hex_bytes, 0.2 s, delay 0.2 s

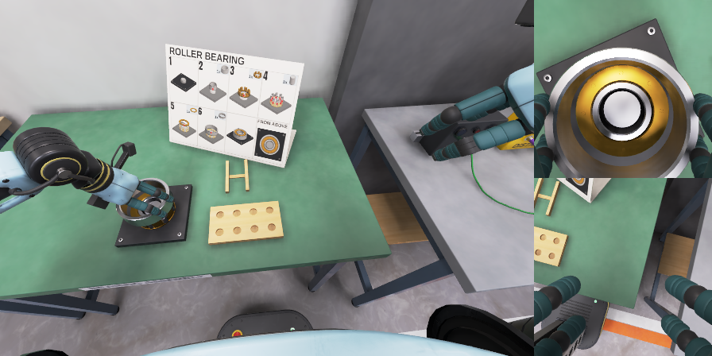R 257 198 220, -15 91 39, 93 0 36, 64, tips 19 -40 124, 19 40 123, -19 40 124, -19 -40 124. L -301 450 269, 9 97 24, 95 0 -32, 111, tips 20 63 130, 19 -65 130, -19 -64 130, -19 63 131. Base. Camera 538, 0 80 60, 100 0 0

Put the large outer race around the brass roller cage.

8008008008008008006CE8008008008008008008008008008008008007EF80085080981B80322E800800800800800800800800800800800800800800800
